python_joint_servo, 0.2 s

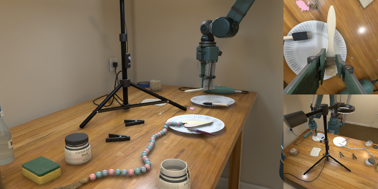R joints 19 12 145 0 89 -73, 536 -172 88, 1 0 -100, 81 -59 1, 28. Torso joints 73. Camera 168 1242 376, 46 -86 -23, -88 -47 -2
arm.servo_j([0.331, 0.203, 2.537, 0.007, 1.557, -1.272])
arm.gripper.move(0.028)
torso.move(0.073)

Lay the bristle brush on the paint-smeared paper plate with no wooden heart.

arm.servo_j([0.357, 0.151, 2.560, -0.003, 1.574, -1.172])
arm.gripper.move(0.015)
